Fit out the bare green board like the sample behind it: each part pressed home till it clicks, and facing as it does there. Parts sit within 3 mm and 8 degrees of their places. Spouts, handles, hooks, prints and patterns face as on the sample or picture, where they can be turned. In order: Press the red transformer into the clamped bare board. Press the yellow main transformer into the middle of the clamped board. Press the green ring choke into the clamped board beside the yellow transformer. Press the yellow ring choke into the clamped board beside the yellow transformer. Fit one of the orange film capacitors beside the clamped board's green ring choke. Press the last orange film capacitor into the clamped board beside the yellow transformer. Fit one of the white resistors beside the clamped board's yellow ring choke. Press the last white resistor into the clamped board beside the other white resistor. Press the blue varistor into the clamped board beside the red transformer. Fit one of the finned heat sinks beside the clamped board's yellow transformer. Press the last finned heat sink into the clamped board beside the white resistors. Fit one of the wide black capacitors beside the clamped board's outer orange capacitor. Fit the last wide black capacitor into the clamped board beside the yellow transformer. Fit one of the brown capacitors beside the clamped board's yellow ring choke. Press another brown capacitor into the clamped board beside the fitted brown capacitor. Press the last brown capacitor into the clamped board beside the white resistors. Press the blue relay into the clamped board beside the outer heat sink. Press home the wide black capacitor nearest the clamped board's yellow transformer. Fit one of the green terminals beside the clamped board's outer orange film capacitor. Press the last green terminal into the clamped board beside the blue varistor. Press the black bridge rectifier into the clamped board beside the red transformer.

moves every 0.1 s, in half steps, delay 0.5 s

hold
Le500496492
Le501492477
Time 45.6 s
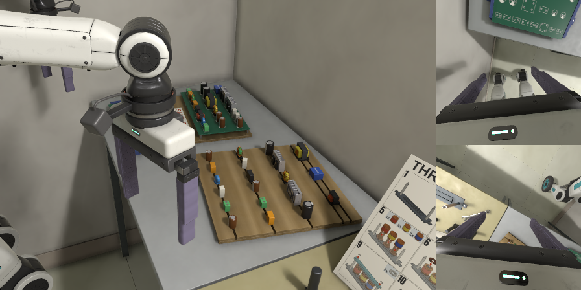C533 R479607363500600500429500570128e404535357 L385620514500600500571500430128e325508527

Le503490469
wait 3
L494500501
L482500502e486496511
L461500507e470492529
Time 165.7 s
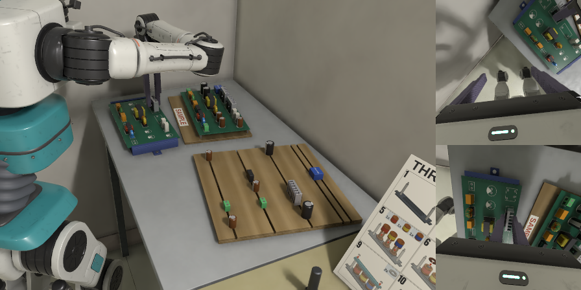C533 R448650545500600500591500542020e493585484 L390620519500600500597500477128e335505501

R498528500485500495500
R500530500494500499500
R500532498505498503500
hold
hold
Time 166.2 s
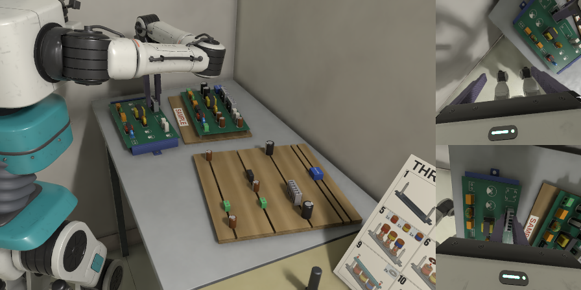C533 R448651545499600502591500542020e494585483 L390620519500600500597500477128e336505501

R500530500496500499500
hold
R498526500
R500514500
R500502498
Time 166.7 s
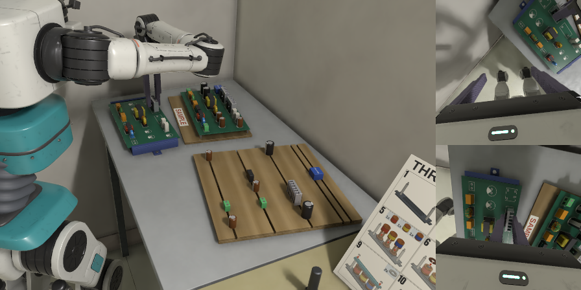C533 R448651545500600502591500542020e493585484 L390620519500600501597501477128e336505501

R500498498
hold
hold
hold
hold
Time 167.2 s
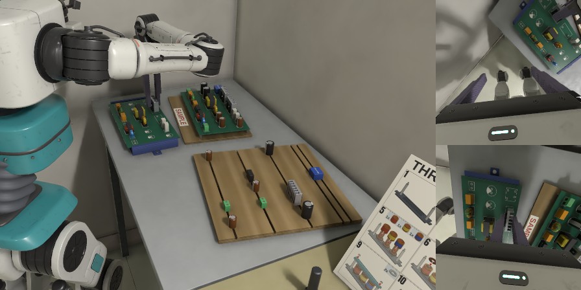C533 R448651545500600500591500542020e493585484 L390620519500600500597501477128e335505501

R500510500
R500518502
R500520500507500503500
R500522500509500504500
R500522500500500502500
R500524502493500497500
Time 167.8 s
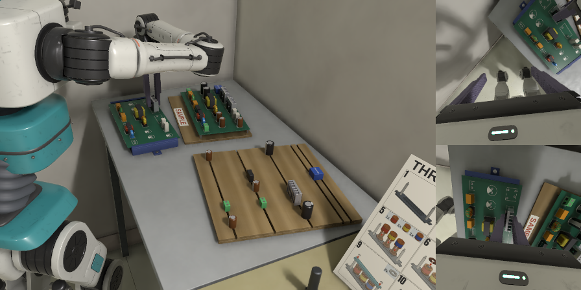C533 R448651545500600500591500542020e493585484 L390620519500600500597500477128e335505501

R498524502488500494500
R498526502486500493500
R500528500496500499500
R500530500505500503500
R500530500505500503500
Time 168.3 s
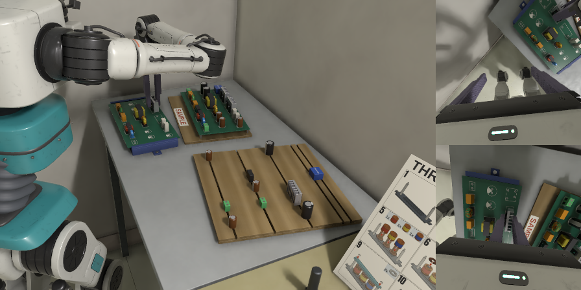C533 R448651545499600502591500542020e494585483 L390620519500600500597500477128e336505501

R500530500
hold
hold
R500514500
R500502498
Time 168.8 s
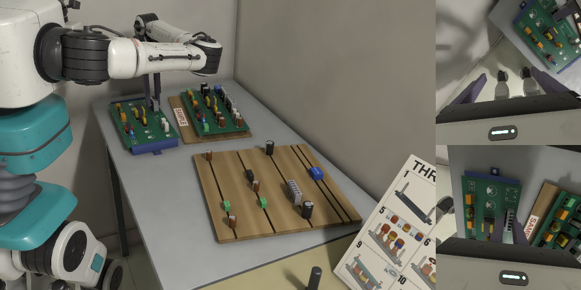C533 R448651545500600501591500542020e493585484 L390620519500600501597501477128e336505501

R500498498
hold
hold
hold
hold
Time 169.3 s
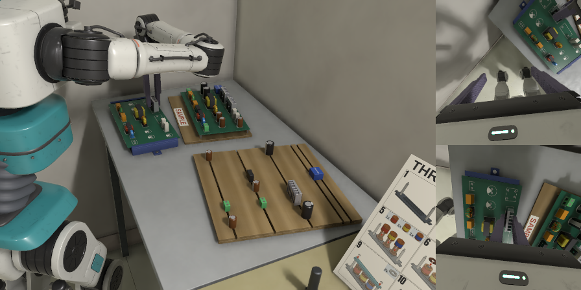C533 R448651545500600500591500542020e493585484 L390620519500600500597501477128e335505501

R500506502
R501510504
hold
hold
hold
hold
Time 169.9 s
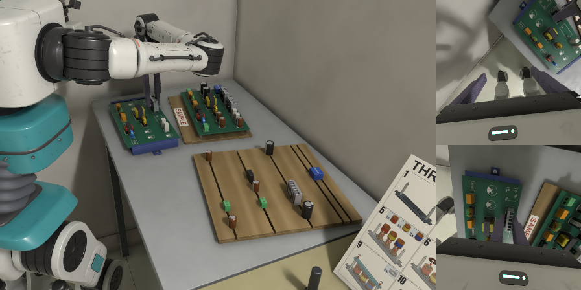C533 R448651544500600500591500542020e493585484 L390620519500600500597500477128e335505501

hold
R499508506
R498506509500502500500
R497506507
R497506503
R497504497
R499500496
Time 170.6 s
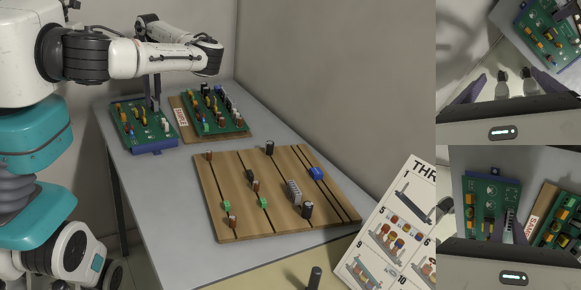C533 R448651545500600499591500542020e493585485 L390620519500600500597500477128e335505501

R502500498
R503500497
hold
R504500499
R504500501
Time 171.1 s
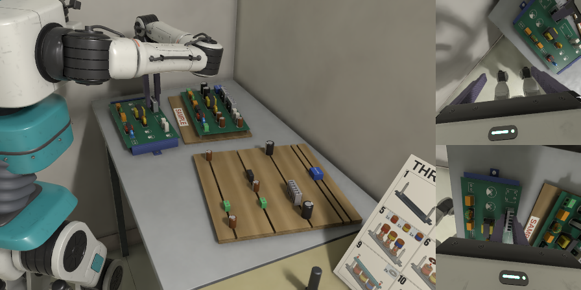C533 R448651545500600500591500541020e493586485 L390620519500600500597501477128e335505501

hold
R502500500
hold
hold
hold
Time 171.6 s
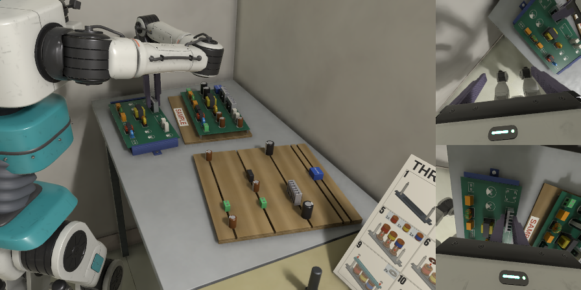C533 R448651545499600500591501541020e493586484 L390620519500600500597500477128e335505501

hold
R502506498
R502512498
R502518498
R502524498
R502528498
R502534498
R501540496
R501546496
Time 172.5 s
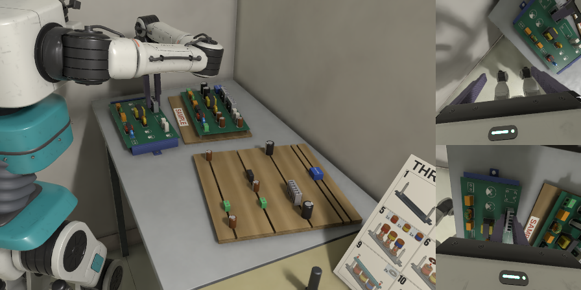C533 R448652545499600501591500541020e493586484 L390620519500600500597500477128e335505501

hold
R501548496498500498500
hold
hold
R502526498
R502506498498500498513
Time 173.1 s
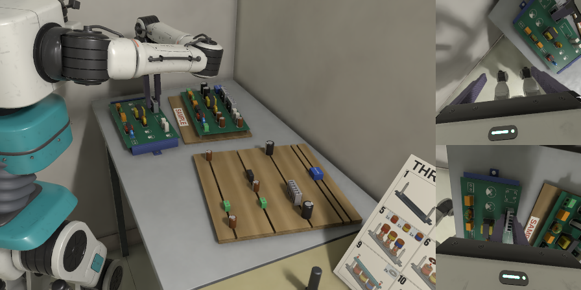C533 R448652545499600501591500541020e493586484 L390620519500600501597500477128e336505501

R502502498
hold
hold
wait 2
R498498502
R498488500
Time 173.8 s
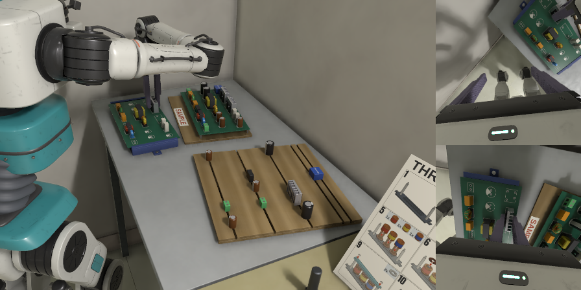C533 R448652545499600501591500541020e493586484 L390620519499600500597501477128e335505501

R500476500
R502460500
R503448497498504500500
R515456484498514500500
R529474467500528500505
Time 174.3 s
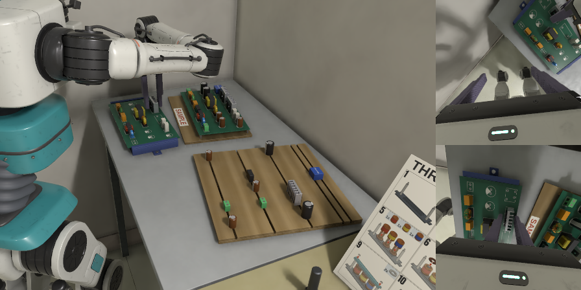C533 R448652545500600500591500541033e493586484 L390620519500600500597500477128e335505501

R553490445500548500500e548490442
R573498424500568500500
R584500409500580500500
R587502404498584500500
R589502404498586500500
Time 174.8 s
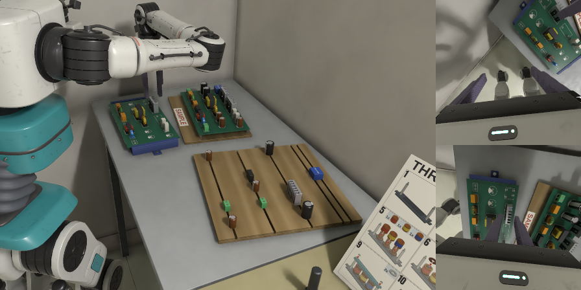C533 R450641543500600500594500534033e497581482 L390620519500600500597500477128e335505501

R591500404498586500500
R592500401498586500500
R591502402498586500500
R591502404500586500500
R591500404500586500500
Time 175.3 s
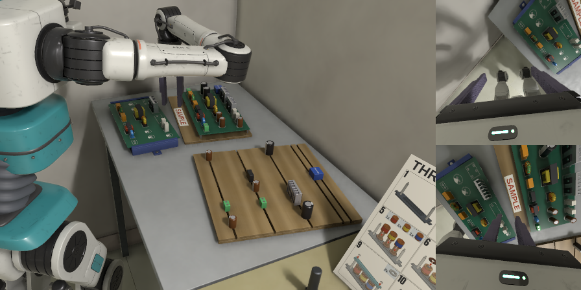C533 R469640523500600501597500475038e510579460 L390620519500600500597500477128e335505501

R593500403498586500500
R592500401498586500500
R591500402498586498500e464464414
R591500404498586498500e462472422
R591500405500586500500e463476435
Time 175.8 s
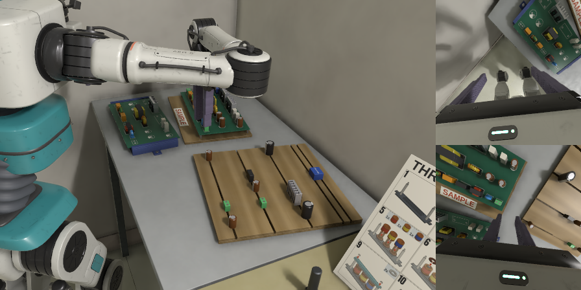C533 R497640494500600501540501408038e514567417 L390620519500600500597500477128e335505501

R591500404500584500500e465478446
R591500404498584498500e473484461
R589500404498584498500e477488470
R581502416500576500500e486492483
R568506427500564500500e491496490
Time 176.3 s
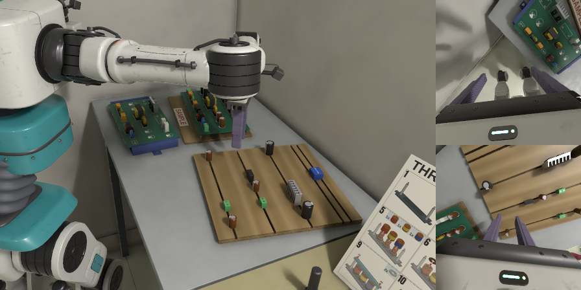C533 R522640467500600500459500409038e504558394 L390620519500600500597500477128e335505501

R548514448498544498500
R530520469498528498500
R515520486500514498500
R505518495
R502510500
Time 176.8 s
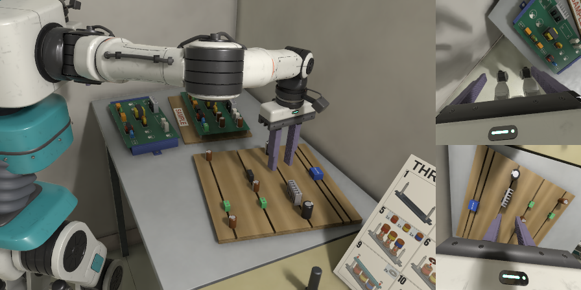C533 R546641443499600501407500463038e499555386 L390620519500600500597500477128e335505501

R500506500
hold
hold
hold
R500510500
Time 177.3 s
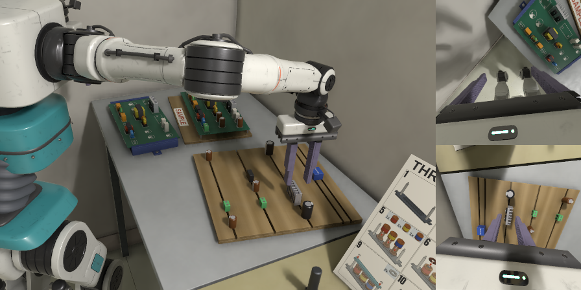C533 R551645436500600501402500481038e499555387 L390620519500600500597500477128e335505501

R500522500
R500532500500498500500
R500534500
R500528500
R500518500500500500462
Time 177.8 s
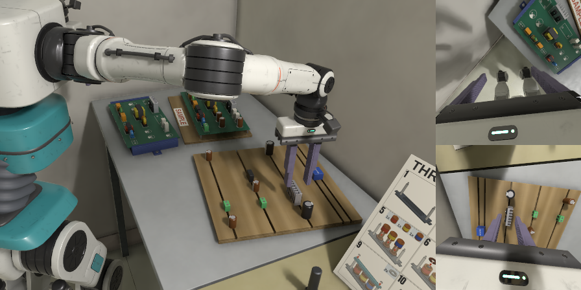C533 R551647436500600500402500481038e500555387 L390620519500600500597500477128e336505501

R500508500
hold
R500500500
hold
hold
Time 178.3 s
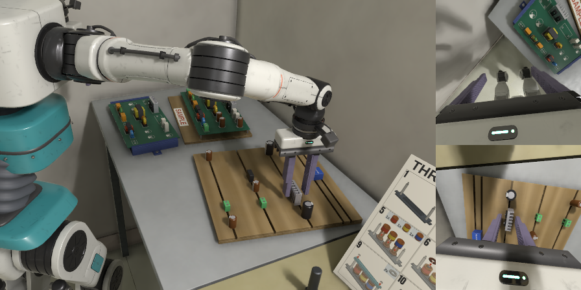C533 R551654436500600500402500480038e501556389 L390620519500600500597500477128e335505501

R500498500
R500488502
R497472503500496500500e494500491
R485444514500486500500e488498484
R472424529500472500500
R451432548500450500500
